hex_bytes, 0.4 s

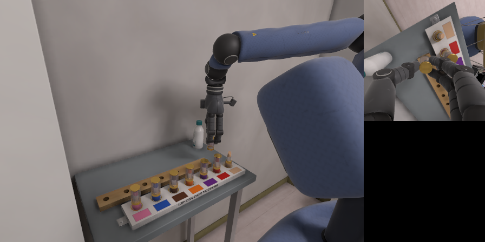R 124 345 706, 1 100 -2, 8 -2 -100, 15, tips 0 -20 176, 15 19 178, -15 18 178. Base. Camera 469, 1 37 93, 100 -2 0

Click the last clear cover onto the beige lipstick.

ABC99D72E7C180679CFEC800800800800800800800800800800800800
